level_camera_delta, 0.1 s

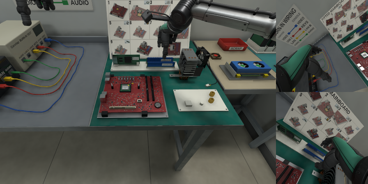R 107 290 530, 0 100 8, -5 -8 100, 68, tips 15 7 124, 23 89 126, 6 89 125, -10 40 66, -22 39 60. L -243 104 376, 0 100 0, 2 0 -100, 96, tips 15 12 123, 21 -106 124, 4 -106 125, -13 -107 122, -28 -104 102. Base. Camera 402, 0 72 70, 100 -1 0

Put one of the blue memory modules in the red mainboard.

R501521540502504500478t500514500i500489500m500488500r500500500l500500499 L500500500 B500500500
